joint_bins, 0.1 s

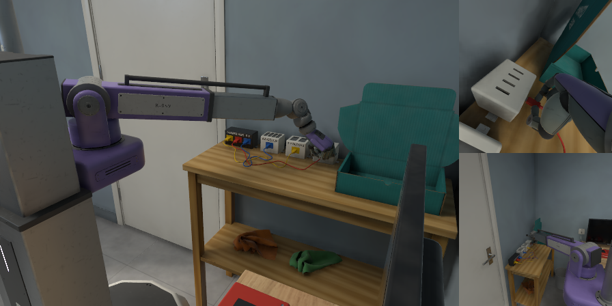R joints 39 82 209 -22 -54 63, 638 -526 27, 20 8 -98, 2 -100 -8, 0, tips 17 35 104, 19 59 104, 7 32 72, -8 29 66, -17 31 58. Torso joints 622. Base. Camera -532 -838 531, 79 49 -38, 53 -85 -1

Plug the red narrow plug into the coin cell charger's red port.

127 128 128 127 127 131 1 128 131 126 129 125 125 128 128 127 128 128 128 128 128 127 128 128 128 128
